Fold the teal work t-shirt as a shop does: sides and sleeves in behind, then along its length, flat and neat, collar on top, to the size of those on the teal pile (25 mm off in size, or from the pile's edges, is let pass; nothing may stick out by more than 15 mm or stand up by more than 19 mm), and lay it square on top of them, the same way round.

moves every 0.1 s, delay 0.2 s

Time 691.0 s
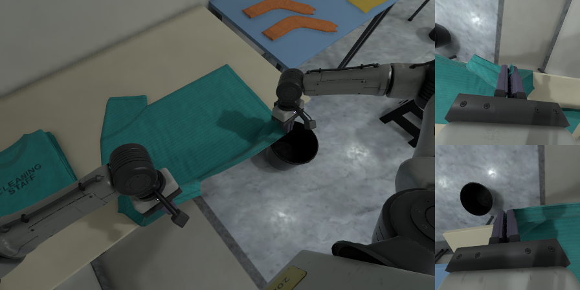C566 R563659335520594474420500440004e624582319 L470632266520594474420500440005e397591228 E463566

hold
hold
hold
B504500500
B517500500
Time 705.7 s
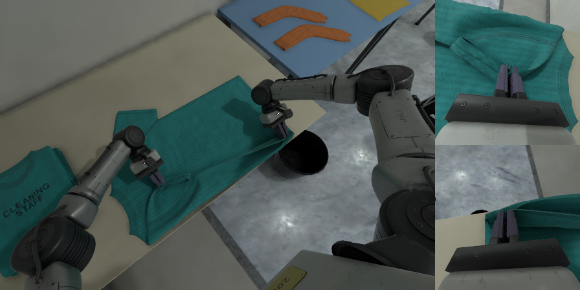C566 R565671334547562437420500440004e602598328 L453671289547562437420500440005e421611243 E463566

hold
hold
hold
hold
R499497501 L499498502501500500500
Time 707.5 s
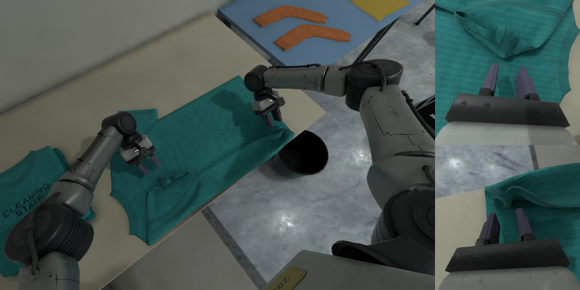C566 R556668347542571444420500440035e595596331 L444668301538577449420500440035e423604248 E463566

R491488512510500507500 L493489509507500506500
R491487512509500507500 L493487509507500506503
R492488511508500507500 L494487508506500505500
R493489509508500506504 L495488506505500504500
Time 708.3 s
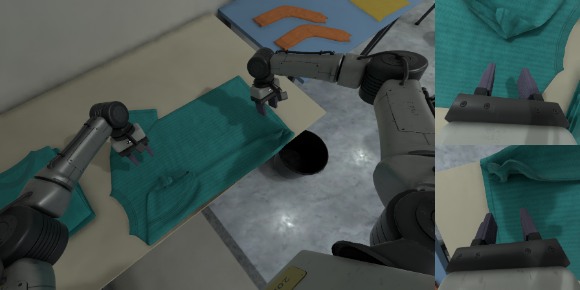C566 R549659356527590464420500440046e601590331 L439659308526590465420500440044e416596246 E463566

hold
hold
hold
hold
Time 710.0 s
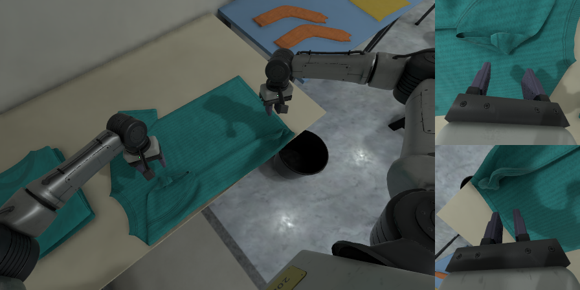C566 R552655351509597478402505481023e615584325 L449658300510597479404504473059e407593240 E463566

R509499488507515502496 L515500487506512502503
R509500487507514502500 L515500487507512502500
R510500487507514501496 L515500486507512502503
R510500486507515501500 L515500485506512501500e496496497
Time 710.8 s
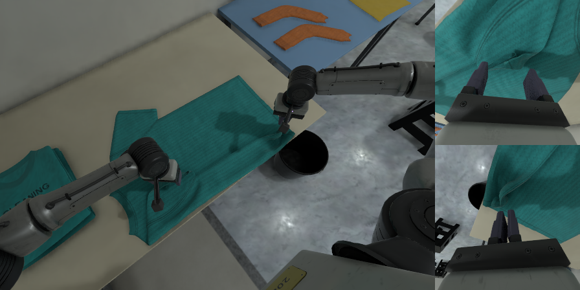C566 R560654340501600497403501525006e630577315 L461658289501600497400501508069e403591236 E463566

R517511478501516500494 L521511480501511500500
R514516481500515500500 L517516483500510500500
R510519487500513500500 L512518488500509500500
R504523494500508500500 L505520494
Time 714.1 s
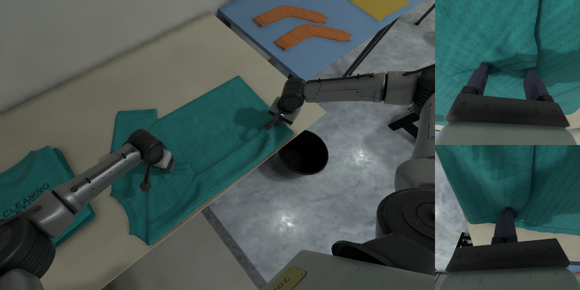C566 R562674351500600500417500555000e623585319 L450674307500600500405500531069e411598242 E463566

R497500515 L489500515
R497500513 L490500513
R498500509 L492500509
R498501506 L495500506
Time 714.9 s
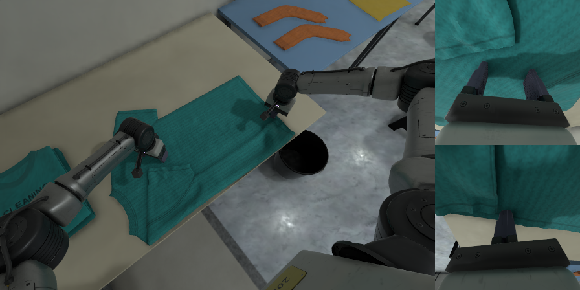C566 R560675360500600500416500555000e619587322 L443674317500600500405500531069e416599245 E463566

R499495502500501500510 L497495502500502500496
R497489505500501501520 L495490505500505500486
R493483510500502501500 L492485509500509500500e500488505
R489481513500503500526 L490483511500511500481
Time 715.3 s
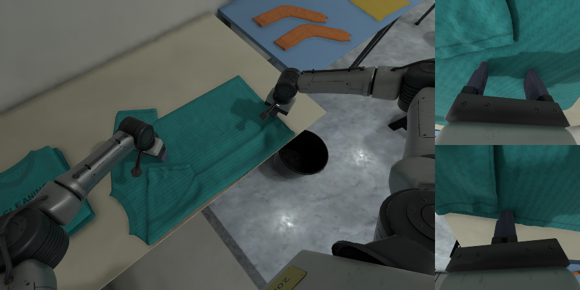C566 R559674361500600500417500556000e619587322 L442673317500600500406500533069e416598245 E463566

R485482517500503500500 L488482514500512500500
R482485521500503500522 L486485514500512500488
R480488524500503500500 L487487515500512500500
R477489527500503500509 L487489515500512500497
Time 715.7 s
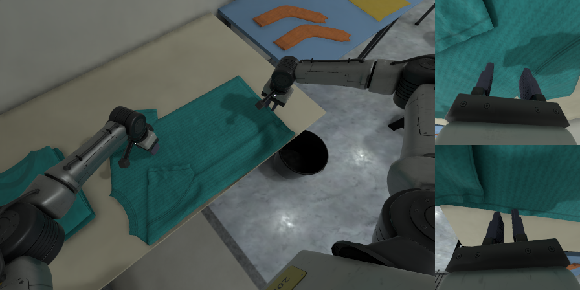C566 R555666367499600500419499559023e617586323 L438667322500600500412500547046e416594247 E463566

R477492526500503500500 L489491513500511501500
R479494524 L490495510500510501500
R484497519500502500500 L494498508500507500500
R489499514 L495500505500505500500
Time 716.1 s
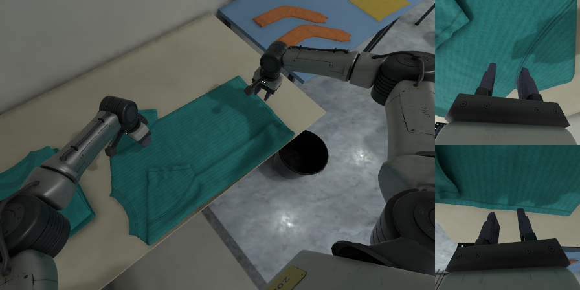C566 R545662377499600500422500562036e607589328 L433662328500600500421500561042e419592250 E463566

R494500507 L498500503
R498500502 L499500501500501500497
L501500500500500500497
R500500500
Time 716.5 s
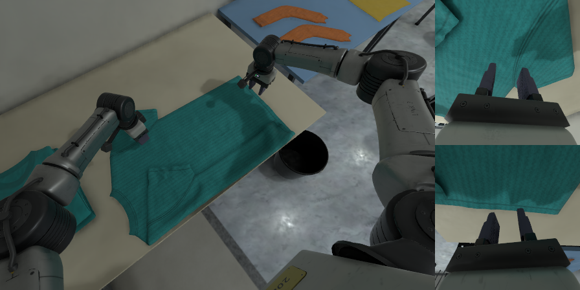C566 R541662382499600500423500563036e600590331 L431662330500600500425500566042e422592252 E463566

hold
L499500500
hold
hold
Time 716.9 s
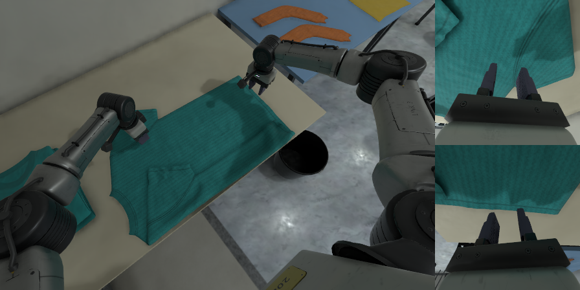C566 R541662382499600500423500563036e600590331 L431662330500600500425500566039e422592252 E463566

hold
R501500499 L501500499
R502500498 L502500498 B503500500
L502500498
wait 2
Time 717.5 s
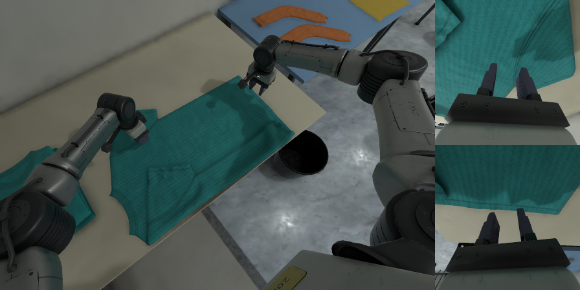C566 R542662382499600500422500563036e601590331 L432662329500600500425500566039e421592252 E463566

R499501499 L499501497 B500500498
R495501500500499500500 L497500496500499500500 B500500496
R490500501e492498504 L493499496500498500500 B500500493
R486499501500498500500 L490499494500498500500 B500500490
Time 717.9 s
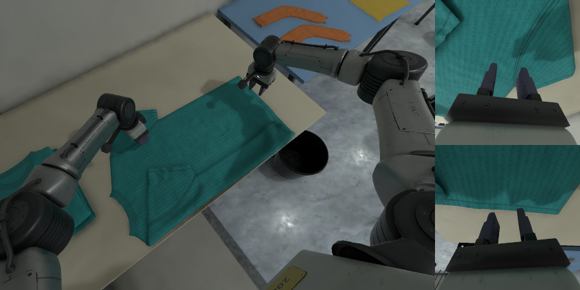C566 R541662382499600500422500563036e600590331 L431662329500600500425500566039e420592251 E463566

R484500501500497500500 L488500491500498500500 B500500487
R481500501500497500500 L487501489500497500500 B500500484
R478500501500496500500 L485501487500496500500e485497490 B500500482
R476500501500496500500 L484500486500496500500e484495489 B500500480
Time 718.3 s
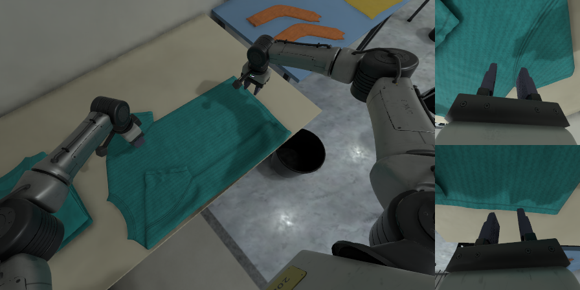C566 R536662382499600500420500560036e596590333 L427662326500600500423500564039e417592248 E463566

R473500500500496500500 L482499485500496500500 B500500479
R471500500500496500500 L481500484500495500500 B500500477
R470500500501495500500 L481500483500495500500 B500500476
R471500499501495500500 L482500482500495500500 B500500476
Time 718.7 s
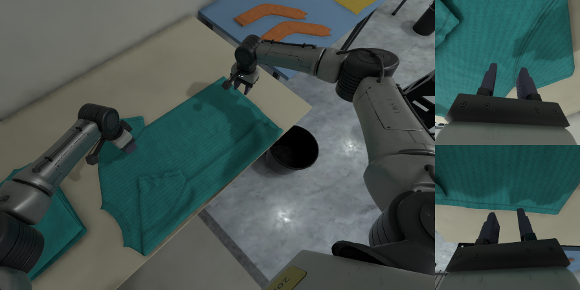C566 R525662383499600500417500556036e587592335 L420662320499600500419500559039e410590243 E463566

R471500498500495500500 L482500482500496500500 B500500476
R472500498500496500500 L482500482500496500500 B500500477
R472500498500496500500 L483500482500495500500 B500500477
R474500498500496500500 L485500483500495500500 B500500479
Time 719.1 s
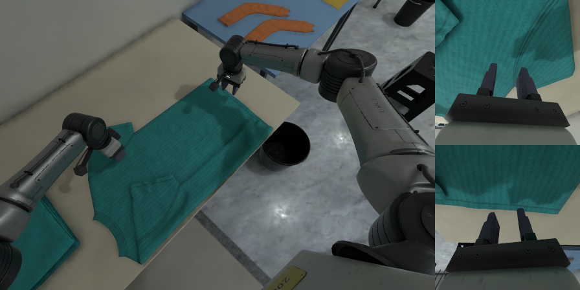C566 R513662382499600500413499550036e577594337 L413662312499600500415500553039e403590236 E463566

R475500497500496500500 L487500484500496499500e488496486 B500500480
R478500497500496500500 L488500486500497499500 B500500482
R481500498500497500500 L488499487500497500500 B500500484
R484500498500497500500 L491500489 B500500487
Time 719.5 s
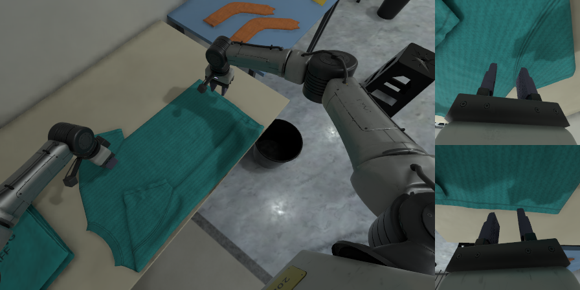C566 R502662381499600500411500545036e568595337 L406662306500600500412500548039e397589229 E463566

R487500498 L493500491500498500500 B500500489
R491500498500498500500 L495500494 B500500492
R495500499 L497500496500499500500 B500500495
hold
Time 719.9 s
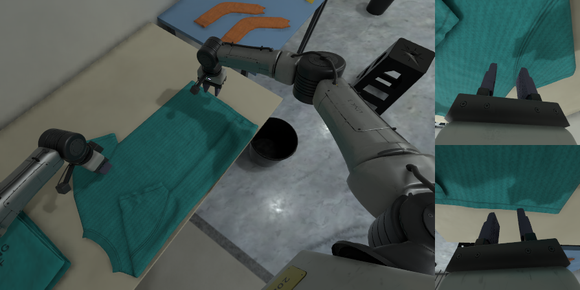C566 R496662381499600500409500542036e562596337 L403662301500600500411500545039e394588225 E463566

hold
R500500500
hold
L500499500
Re501502501 Le499502499
R500499500e502504501 Le498503499
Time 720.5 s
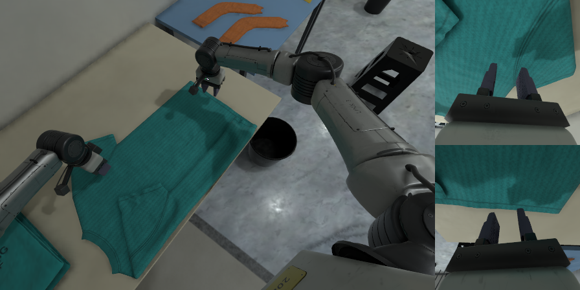C566 R495662380499600500409500541036e561596336 L402662301500600500410500544039e393588224 E463566

Re503505502 Le498504499
Re503505502 Le498504499
Re503506502 Le498505498
Re503507502 Le498506498
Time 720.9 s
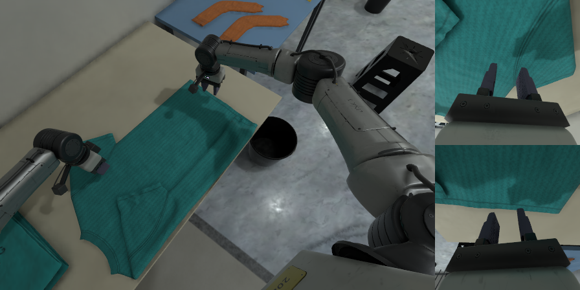C566 R495659380499600500409500541036e562595337 L402659301500600500410500544039e393587224 E463566

Re503508502 Le497507498
Re503509502 Le497508498
Re503510502 Le497508498
R500499500e503510502 Le497509498
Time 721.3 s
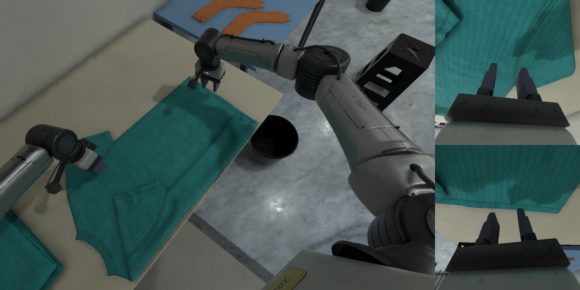C566 R495654380499600500409499541036e563592337 L402654301500600500410500544039e392584223 E463566

Re503511502 Le497510498
Re503511502 L500499500e497509498
Re503511502 Le497509498
Re503512502 Le498510498
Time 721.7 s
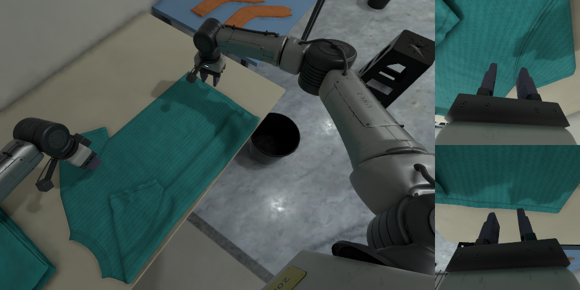C566 R495646380499600500409499541036e565589338 L402646301500600500410500544039e391580222 E463566

Re502512502 Le498511498
Re502512502 Le498511498
Re502513502 Le498511499
Re501513502 Le499512499
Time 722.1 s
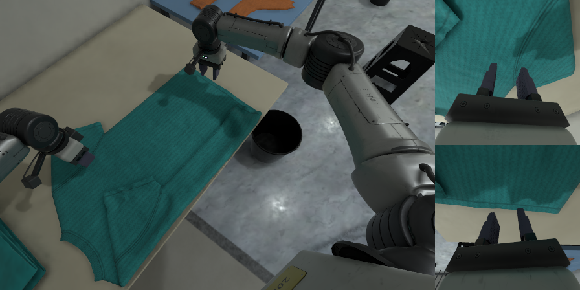C566 R495637380499600500409499541036e566585339 L402637301500600500410500544039e390575221 E463566

Re501513501 Le499512499
Re500512501 Le499511499
Re500511501 Le499509499
Re500511501 L500501500e499510499
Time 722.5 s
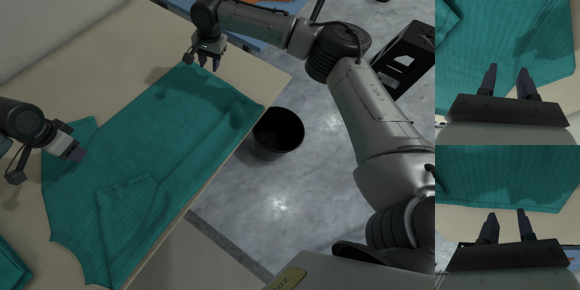C566 R495627380499600500409499541036e566580340 L402627301500600500410500544039e389571221 E463566

Re500511501 Le500510499
Re500512501 Le500511499
Re500513501 Le500511499
R500500500e499513501 Le500512500
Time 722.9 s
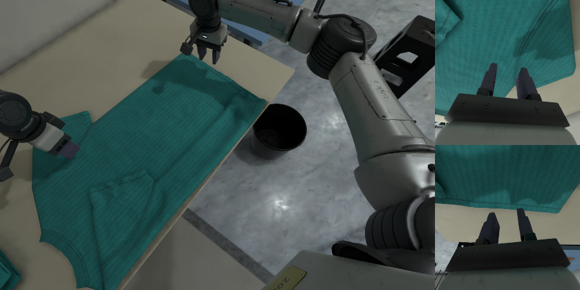C566 R495619380499600500409499541036e566577340 L402620301500600500410500544039e389567220 E463566

Re499512501 Le500511500
Re499509500 Le501509500
Re499508500 Le501508500
hold
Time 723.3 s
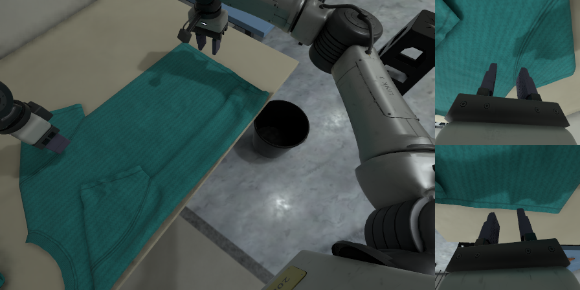C566 R495610380499600500409499541036e566573341 L402610301500600500410500544039e389562220 E463566

Re499506500 Le501505501
L500501500
R500502500e499507500 Le500507500
Re499504500
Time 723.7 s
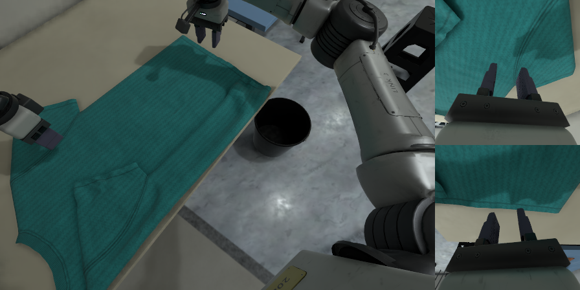C566 R495604380499600500409499541036e566570341 L402604301500600500410500544039e389559220 E463566

hold
hold
hold
hold
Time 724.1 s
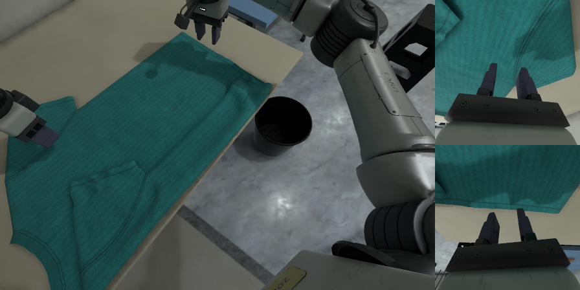C566 R495602380499600500409500541036e566569341 L402602301500600500410500544039e389558220 E463566

R497501502 L495501504
R494501505501500500500 L490501507501500500500
R489501508502500499500 L483501512502500499500
R485501510502500499500 L478502515502500499500
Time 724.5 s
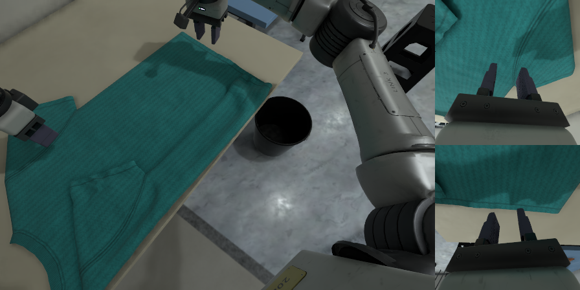C566 R494602381499600500409500541036e565569341 L401602302500600500410500544039e389558221 E463566

R482503512502500499500 L474503518503500499500
R481504514503500499500 L472504520503500499500
R482505515503500498500 L472505519503500498500
R482506514503500498500 L473506519504500499500
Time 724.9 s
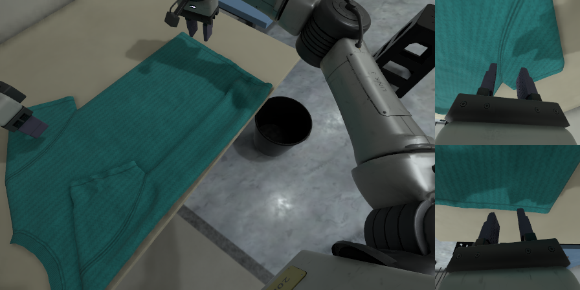C566 R488603385501600503409500541036e557569340 L392603308502600504410500544039e391560224 E463566

R482507514503500499500 L475508518504499499500
R482509513503500499500 L476509516503499499500
R483510513503500499500 L478510516503500499500
R483512513503500499500 L479512515503500499500
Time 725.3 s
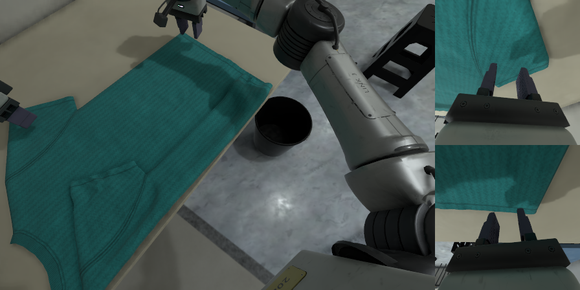C566 R481606391503600507409500541036e545568338 L381606316504600508410500544039e395563231 E463566

R485516512 L482516513
R488519510 L486519510
R493517506 L492518506
R498513503 L497514503
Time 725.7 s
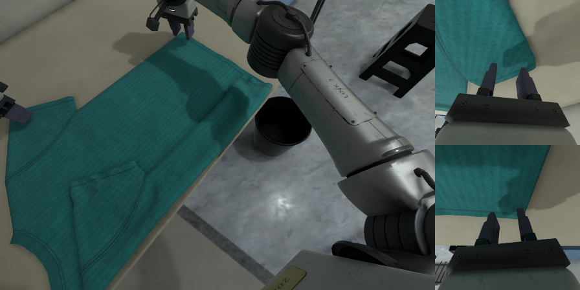C566 R474611397504599509409500541036e530569334 L373611321506599511410501544039e403566241 E463566

R500507501 L499507501
hold
hold
hold
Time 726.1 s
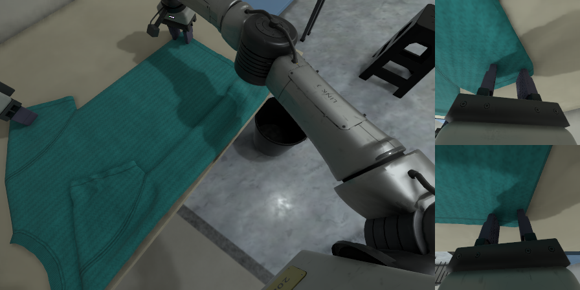C566 R473616398504599509409500541036e524571331 L371616322506599511410500544039e408569246 E463566

hold
R501501500 L500502500
R501503500 L500503500
R500504500 L501504501
R500504500 L501505500
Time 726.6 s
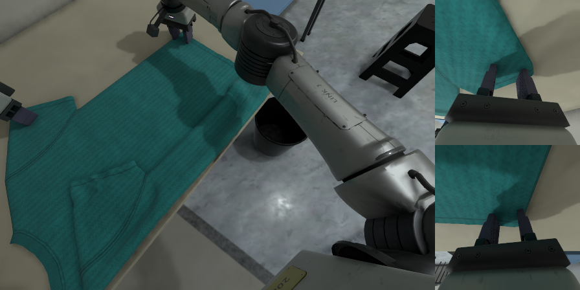C566 R473616398504599510409500541036e524571331 L371616322505599511410500544039e409569246 E463566

R500504500 L501505500
R501504500
hold
hold
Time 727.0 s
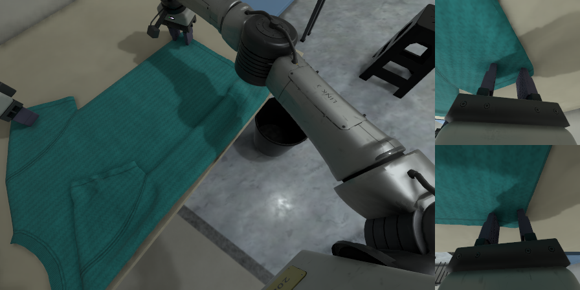C566 R473616398504599509409500541036e524571331 L371616323505599511410500544039e409570246 E463566

hold
R502504499500500500493 L501505499500500500492
L502505499
R503504499500500500490 L503505498500500500490
R504504498 L504505498
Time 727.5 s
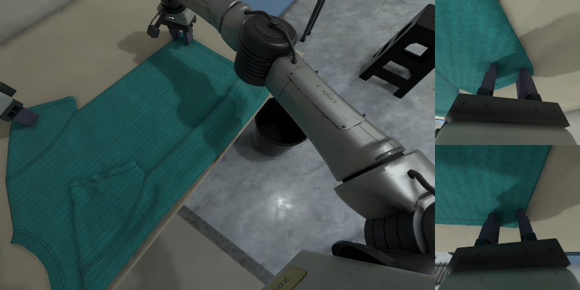C566 R473616398504600509409500541036e524571331 L371616323505599511410500544039e409570246 E463566

R505504498501500499494 L504505497501500500490
R505504498 L504505497
R504504498500500500496 L504505497500500500494
R504505498 L504505497
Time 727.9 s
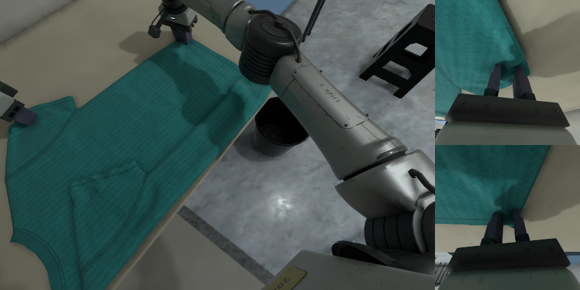C566 R474616397504599509409500541021e527572332 L372616322505599511410500544024e406570244 E463566

R504505498500500500494 L504505498500500500495
R505504497 L504505497
R504505497500500499497 L504505497500500499496
R504505498 L505504497
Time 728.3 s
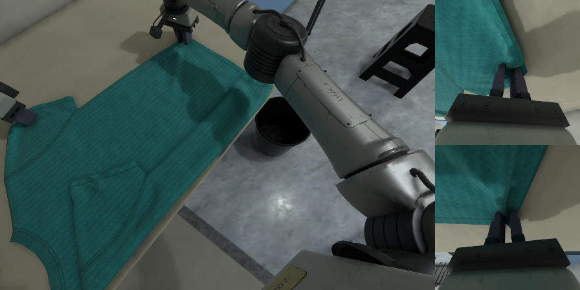C566 R475616397504599509409500541012e530572333 L373616322505599511410499544013e404570242 E463566

R504504498500500500497 L505505497500500500497
R505504497 L505505497500500500500
L503504497500500500495
R503505498 L503504498
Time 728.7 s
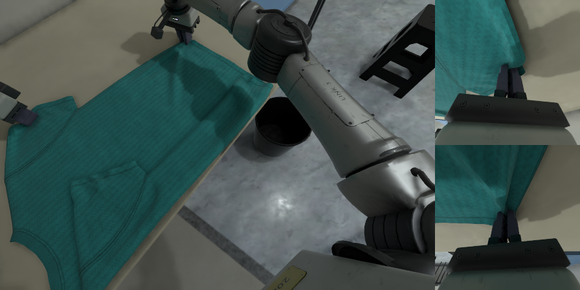C566 R476616397504599509409500541005e532572334 L375616321505599511410500544003e403570240 E463566

hold
R503505499500500499490
L502504499500500499500
R502504499
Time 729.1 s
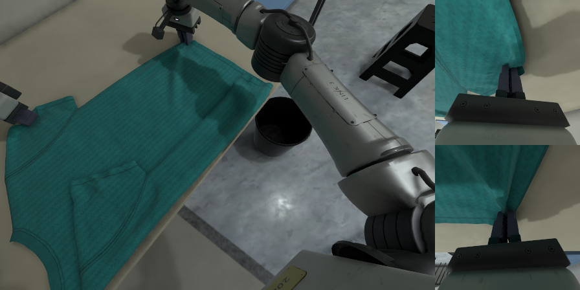C566 R476616396503599509409499541005e533573335 L375616321505599511410499544002e402570239 E463566

hold
hold
hold
hold
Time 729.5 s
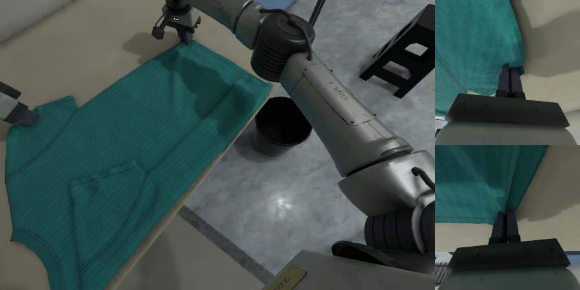C566 R476616396504599509409500541005e533573334 L375616321505599511410500544002e402570239 E463566

R502505499
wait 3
R502504498 L503501498
R503503498 L504497496499500500500
R503501498499501500500 L505492495498501501500
R503499497498501500500 L506487495497502501500
R502498497498502500500 L508483494497502501500
R502496498498502501500 L509482493497502501500
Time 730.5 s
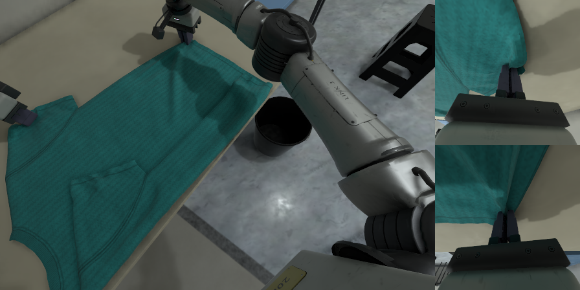C566 R477616396504600509409500542005e534573335 L376615320505599510410500545002e401569238 E463566

R502496498498502501500 L510483491498502501500
R502496498498502501500 L511484490498502501500
R503497497498502501500 L512484489498503501500
R504497497498502501500 L513485490498503501500
